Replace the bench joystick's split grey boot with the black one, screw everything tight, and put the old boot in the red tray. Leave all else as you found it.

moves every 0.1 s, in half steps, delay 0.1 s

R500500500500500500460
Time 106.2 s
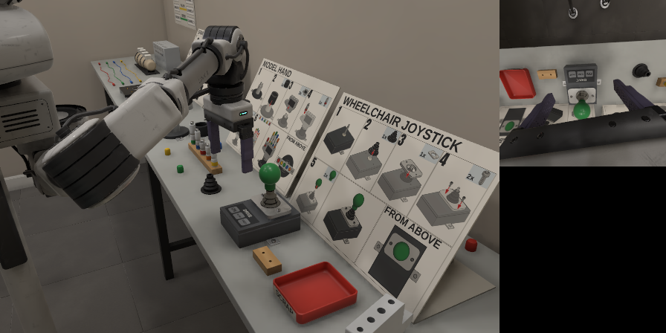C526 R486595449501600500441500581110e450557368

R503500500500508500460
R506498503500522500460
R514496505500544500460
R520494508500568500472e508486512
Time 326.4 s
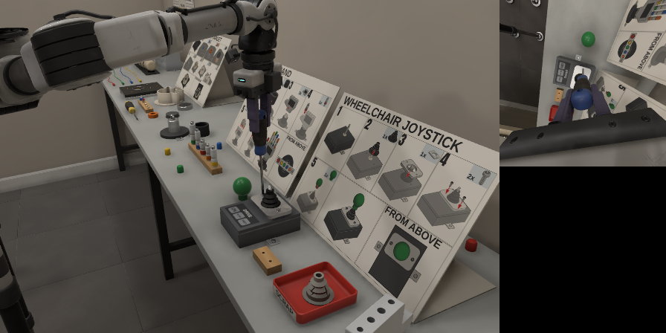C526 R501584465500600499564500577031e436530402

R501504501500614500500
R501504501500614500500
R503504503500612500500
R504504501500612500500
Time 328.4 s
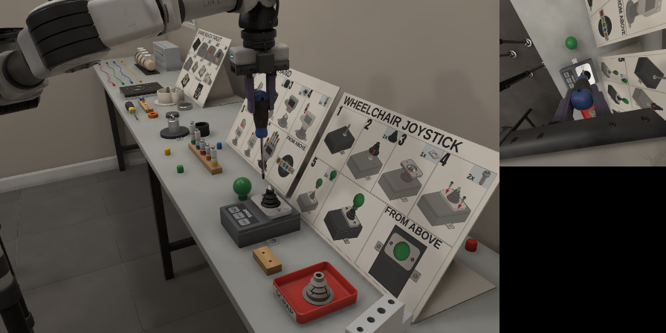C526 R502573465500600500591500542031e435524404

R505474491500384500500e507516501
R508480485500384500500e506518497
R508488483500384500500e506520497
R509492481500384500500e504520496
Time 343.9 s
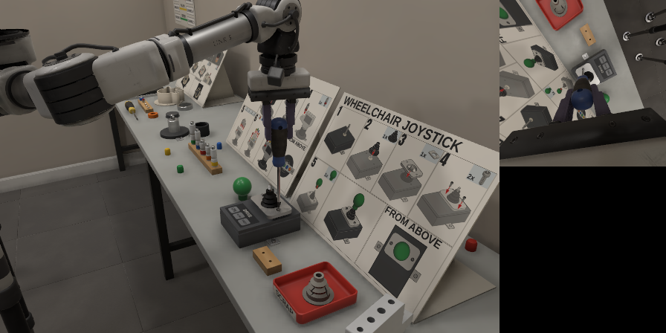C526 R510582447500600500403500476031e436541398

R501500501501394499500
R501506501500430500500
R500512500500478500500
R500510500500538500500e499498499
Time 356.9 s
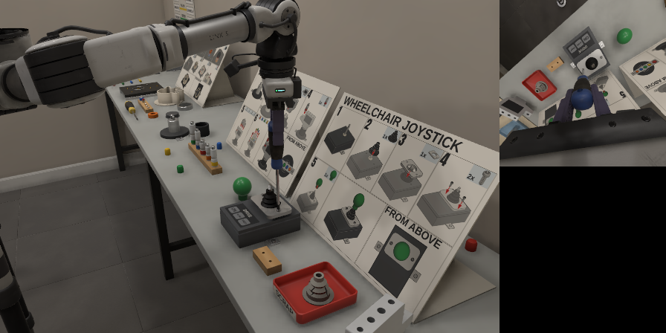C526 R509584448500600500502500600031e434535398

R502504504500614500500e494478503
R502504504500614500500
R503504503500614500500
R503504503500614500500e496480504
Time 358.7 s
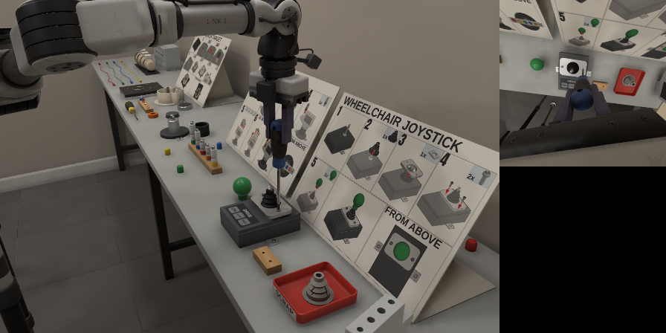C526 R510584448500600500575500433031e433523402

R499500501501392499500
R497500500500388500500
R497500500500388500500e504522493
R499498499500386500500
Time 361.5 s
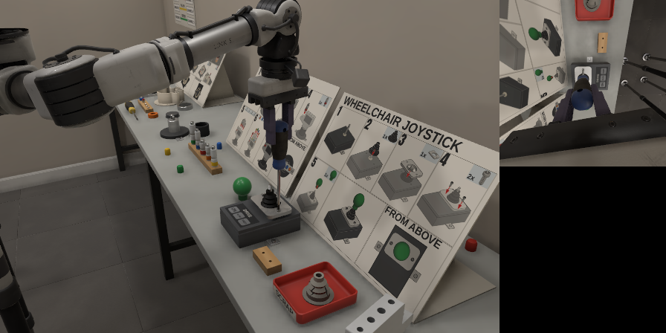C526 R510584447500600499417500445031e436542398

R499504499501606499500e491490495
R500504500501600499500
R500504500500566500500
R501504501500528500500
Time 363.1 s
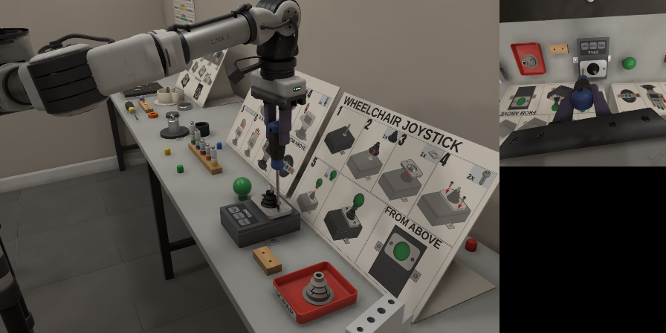C526 R510584447499600500440500580031e435538398

R500504503500600500500
R501504501500594500500e497490500
R501504501501562499500
R500504500501528499500
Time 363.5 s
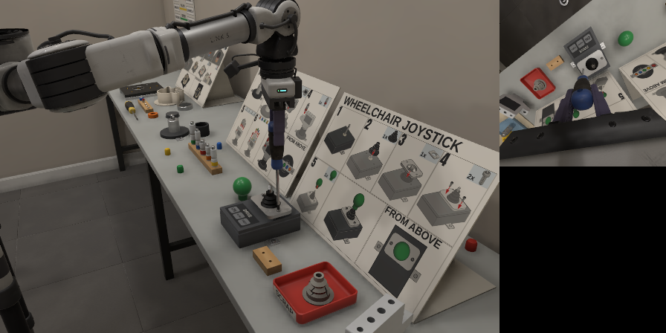C526 R510584448499600500494500600031e435536398

hold
hold
R501504501
R501504501499522499500
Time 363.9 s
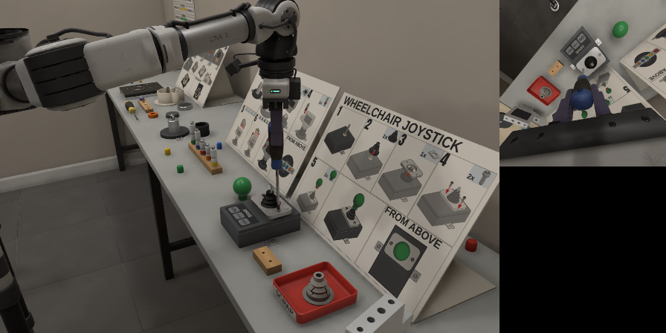C526 R509584447500600500506500600031e434536398

R501504501499558499500e499490501
R501504501500588500500
R501504501500600500500e496484502
R501504501500582500500
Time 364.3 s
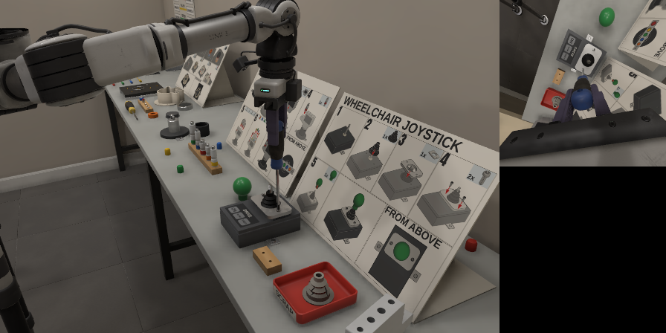C526 R509584448499600500546500589031e434534398

R501504501499544499500
R501504501
hold
hold
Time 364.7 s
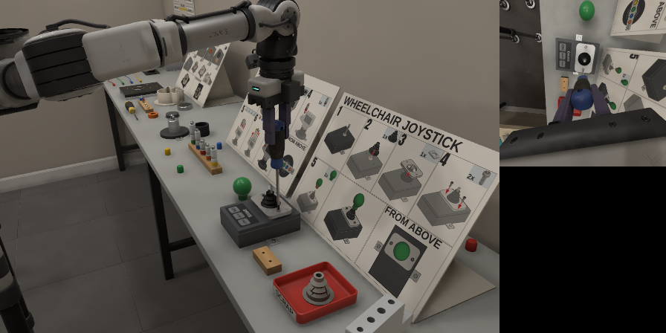C526 R510584448500600500569500572031e434533399

R501504501500540500500
R501504501500578500500e496486502
R501504501500600500500
R501504501499596499500
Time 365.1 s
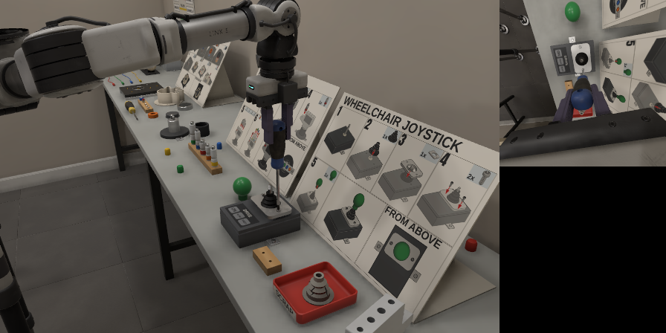C526 R510584448499600500589500546031e434532399

R501504501500564500500
Re499492501
hold
hold
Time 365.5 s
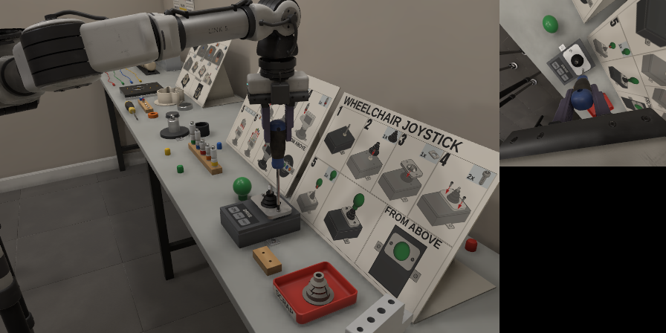C526 R510584448500600500599500511031e434530399

hold
R501504501500540500500
R503504500500578500500
R503504500500600500500e497480506
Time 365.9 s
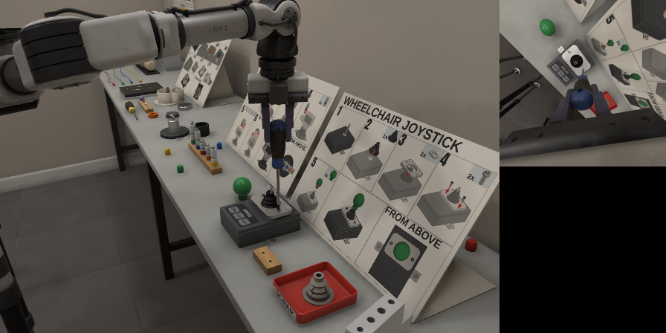C526 R510584448500600500600500495031e433529400

R503504500500596500500
R501504501499564499500
hold
R501504501500506500500
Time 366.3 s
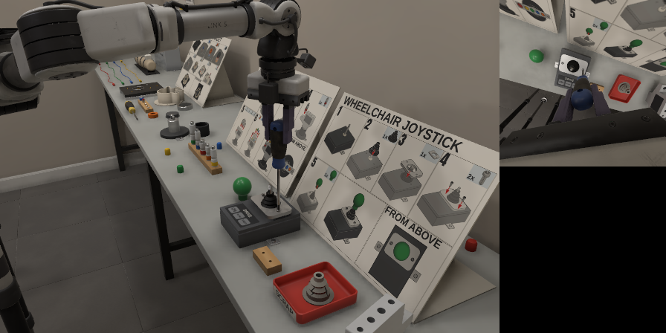C526 R510584448500600500584500445031e433526401

hold
hold
R500498500
R500492500500492500500
R500490500501456499500e497500497
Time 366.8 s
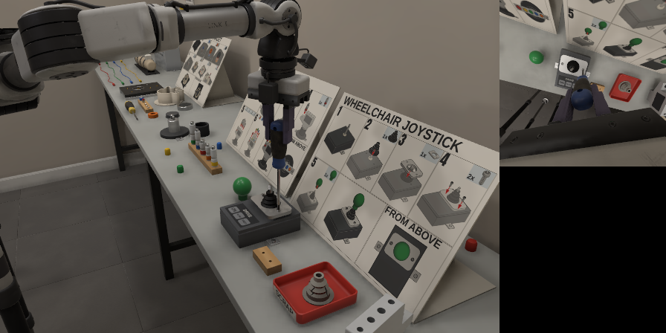C526 R510584448500600500583500444031e433525401

R499494501501416499500e501510496
R497498500500392500500
R497500500499388499500e505522494
R499500499500386500500
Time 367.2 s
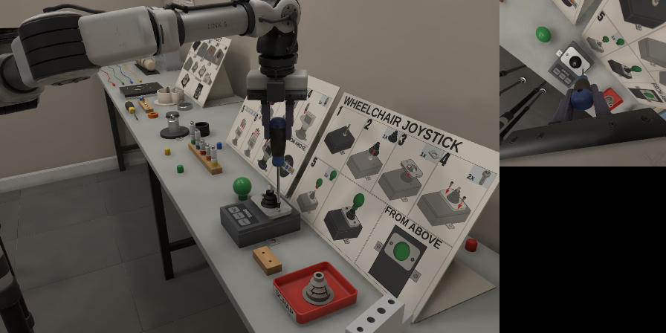C526 R510583448500600500600500498031e433527400

R499500499500386500500e501516496
R499500499500388500500
R499500499499388499500
R499500499500386500500e501518496
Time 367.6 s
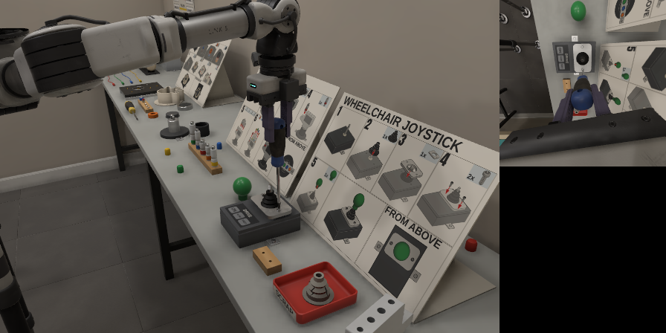C526 R510583448500600500572500569031e434531399

R500500497500386500500
R500498497500388500500e504516498
R501500499500388500500e504516498
R501500499500386500500e501512499
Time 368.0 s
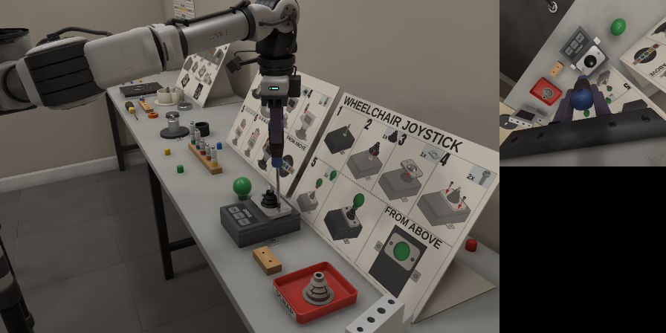C526 R510583448500600500502500600031e434535398

R501500499500386500500
R501500499501386499500e501512499
R503500500501394499500
R501500499500430500500
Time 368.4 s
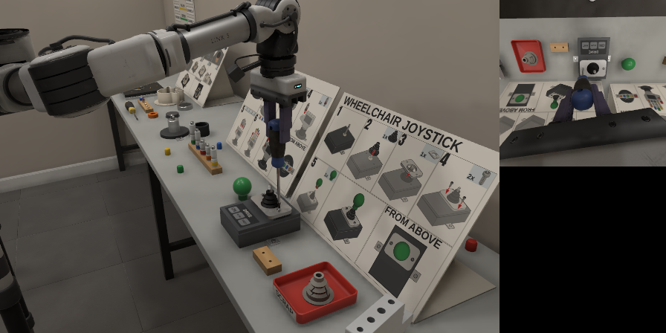C526 R510583447500600500430500572031e435538398

R500500500
hold
hold
R500506500
R500512500
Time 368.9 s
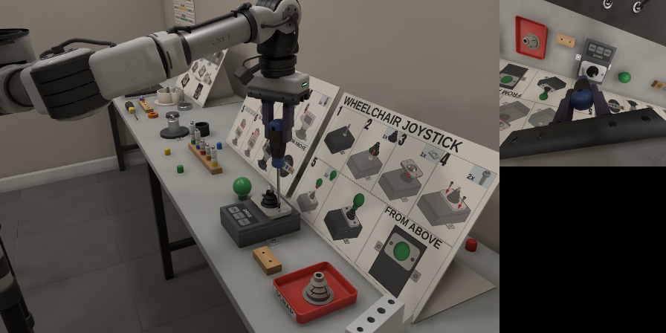C526 R510583447500600500417500556031e435539398

hold
R500506500501506499500
R500504500500538500500e494492497
R500504500500574500500
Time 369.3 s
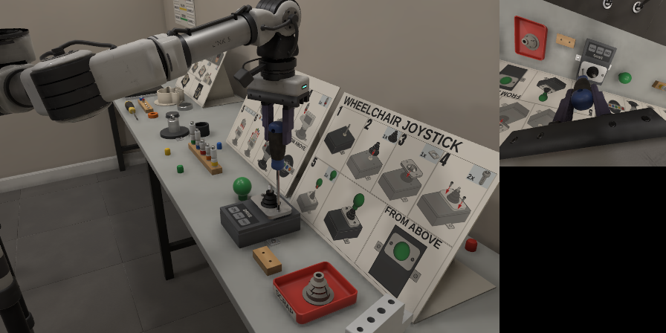C526 R510584447500600500418500557031e435540398

R499504501500596500500
R499504501500596500500e494488497
R501504501500564500500
R501504501500528500500
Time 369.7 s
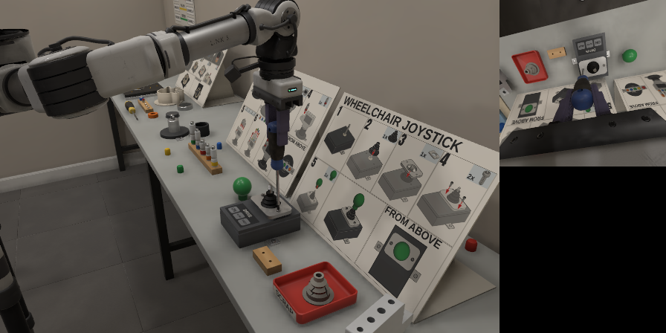C526 R510584447500600500460500592031e435538398

hold
hold
hold
R500504500500538500500
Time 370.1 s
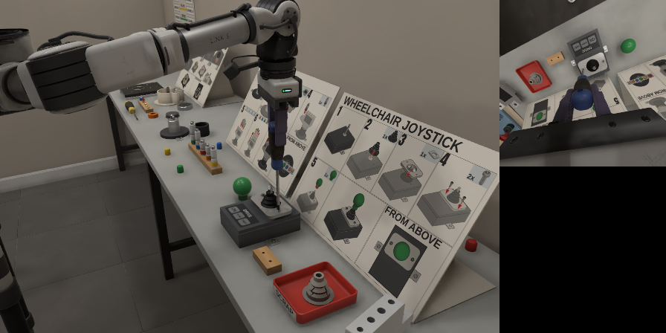C526 R510584447499600500472500596031e435537398

R500504503500578500500
R500504503500600500500e496490499
R500504503500596500500
R501504501500564500500
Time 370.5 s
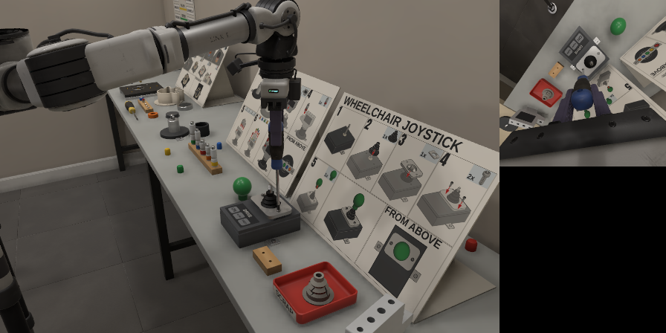C526 R510584448500600500521500598031e435536398

hold
hold
hold
R501504501501548499500e496490499
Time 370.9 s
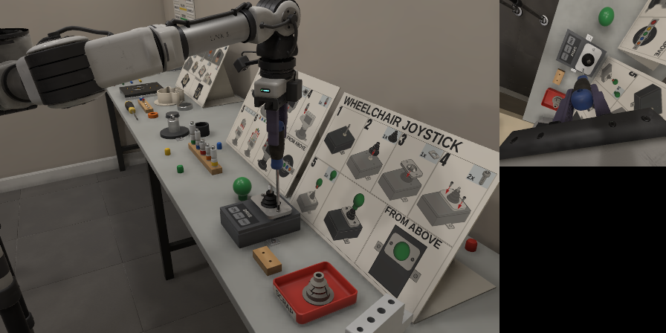C526 R510584448499600500540500592031e435535398

R500504503500586500500
R500504503499572499500
R501504501499532499500
hold
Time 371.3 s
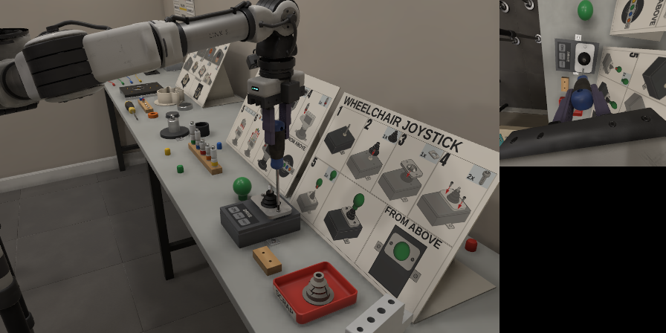C526 R509584448500600499572501570031e434533399

hold
R500504500501502499500
hold
hold
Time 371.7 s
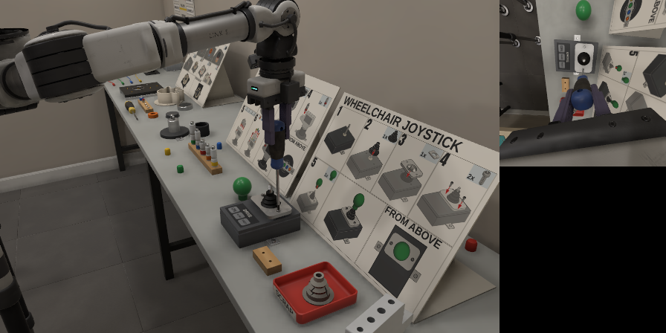C526 R509584448500600500573500568031e434533399

R501504501500540500500
R503504503500578500500e499486504
R503504503500602500500
R504504501500598500500
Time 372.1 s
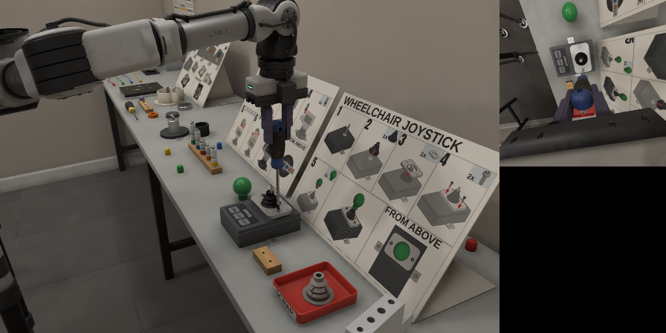C526 R510584448500600500591500542031e434532399

R503504500500566500500
R503504500501530499500
R500504500501510499500
hold
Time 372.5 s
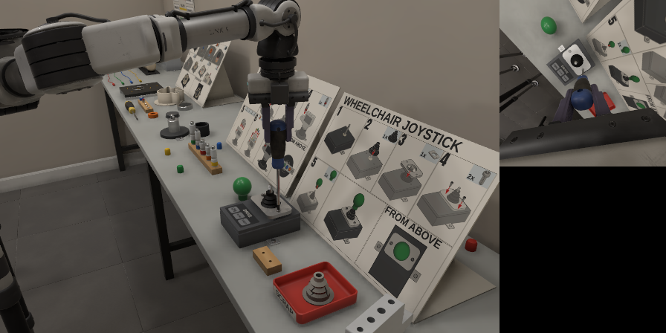C526 R510584448500600500600500507031e434531400

hold
R501504501500494500500e500498500
R501502501500484500500e497494500
R500492500500482500500
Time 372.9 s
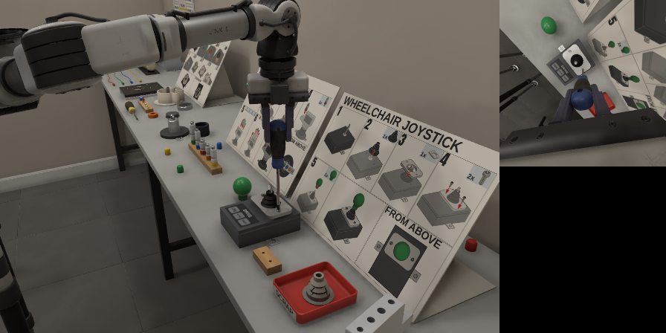C526 R510584448500600500600500509031e434530399

R500480500501480499500
R500468500501460499500
R500466500500432500500
R500462500500408500500e504498504
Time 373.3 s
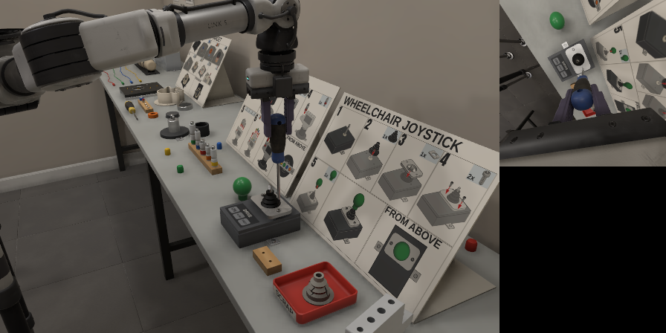C526 R510580448500600500595500531031e434529400

R501460501500396500500e503496506
R500458503500390497500e502494504
R497462506499388499500e507502507
R495470509500388500500e506502505
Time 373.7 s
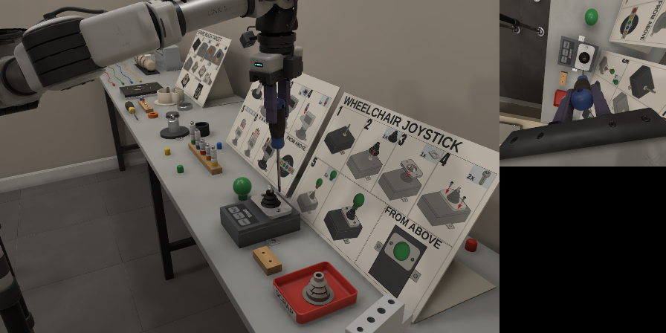C526 R510572449501600500551500586031e434529400

R492478515500388500500e509506505
R492484517500388500500e507508504
R491488522500388500500e509510505
R488496525500388500500e509512505
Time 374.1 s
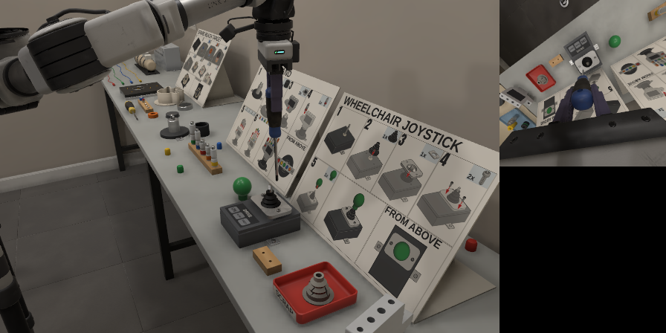C526 R509568451500600500476500597031e436530401

R489498527500388500500e500490506
R489500527500390500500e500488506
R487498529500390500500e503498506
R486502528501388499500e510516504
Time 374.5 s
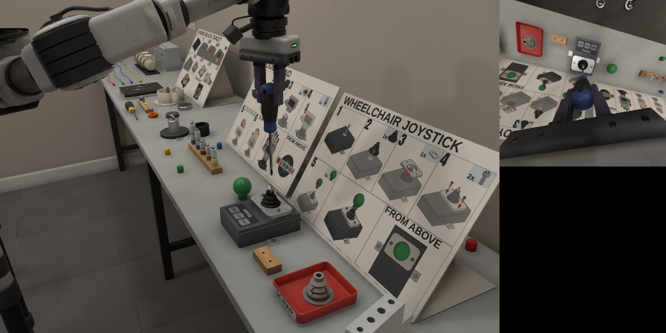C526 R506567457500600500415500553031e437529403

R489502527501388499500e502494504
R488502525501388499500e502492504
R490506520500390500500e504502504
R491514519500388500500e509520502
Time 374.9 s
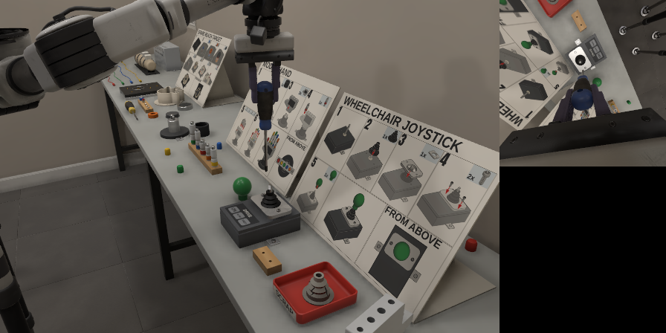C526 R504568462500600500403500478031e437530403

R494520516500388500500e501504501
R495526512501388499500e500506497
R497530506501390499500e501514496
R499536501501390499500e505532494
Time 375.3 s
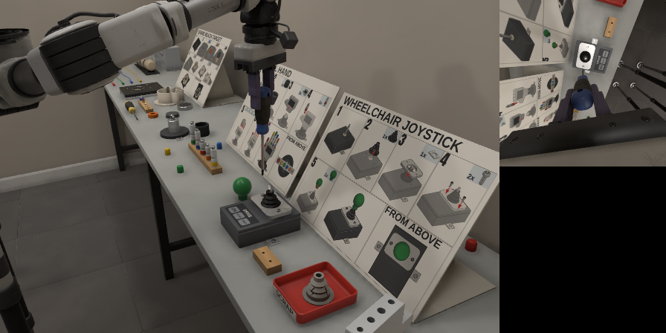C526 R502572465500600500446500416031e438531404

R500538500500390500500e505536494
R500534500500400500500e505536494
R499530501500416500500e504528496
R500520500501440499500e500520494
